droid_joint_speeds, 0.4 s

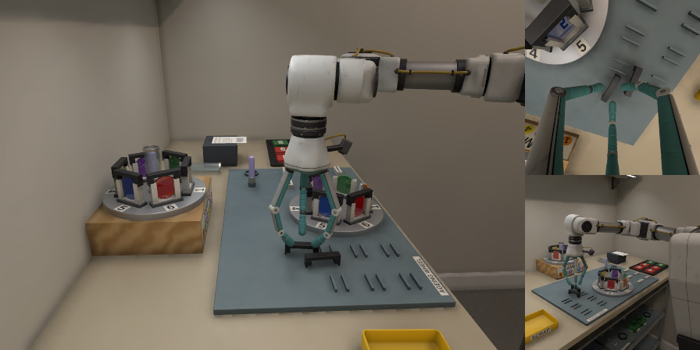R joints 97 27 -86 105 90 -94 -6, 592 -19 52, 0 0 -100, 9 100 0, 38, tips 0 -25 200, 22 13 199, -22 12 199. Torso joints 239. Base. Camera 679 570 414, -2 -93 -37, -100 2 0

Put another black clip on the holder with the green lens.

[-0.03, 0.00, -0.02, 0.00, -0.04, 0.02, 0.00, 0.86, 0.000, 0.017, 0.000, -0.017, -0.010, 0.000, 0.013, -0.008, 0.000, 0.000, 0.000, 0.000, 0.000]
